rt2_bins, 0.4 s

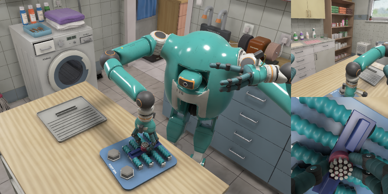R 499 -61 63, 2 3 -100, -6 100 3, 26, tips 0 -22 144, 12 21 146, -12 22 146. L 444 175 453, 46 -88 -7, -89 -46 -4, 126, tips 0 75 145, 12 -74 147, -12 -74 147. Base. Camera 1205 297 855, -73 -38 -56, -47 88 3

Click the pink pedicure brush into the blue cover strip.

0 128 128 127 128 128 128 189 128 106 136 128 145 134 128 147 134 128 128 128 128 128 128 0 128 128 128 128 128 128 128 128 128 128 128 128
